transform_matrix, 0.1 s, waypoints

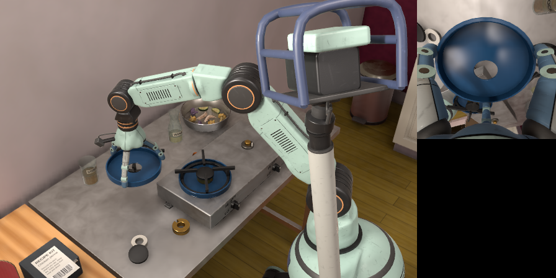R 544 94 158, 0 0 -100, 29 -96 0, 142, tips 0 -91 141, 78 45 142, -80 45 141. Base. Camera -163 1000 1137, 35 -71 -62, -90 -44 -1
matrix: 0.957 0.292 0.005 0.544 0.292 -0.957 0.002 0.094 0.005 -0.001 -1.000 0.158; gripper: 0.142; thumb: 0.000 -0.091 0.141; index: 0.078 0.045 0.142; middle: -0.080 0.045 0.141
base: 0.000 0.000 0.000

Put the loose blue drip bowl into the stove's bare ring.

matrix: 0.959 0.282 -0.001 0.503 0.282 -0.959 -0.001 0.038 -0.002 0.000 -1.000 0.179; thumb: 0.000 -0.077 0.146; index: 0.058 0.034 0.149; middle: -0.057 0.033 0.150
base: 0.001 0.001 0.000
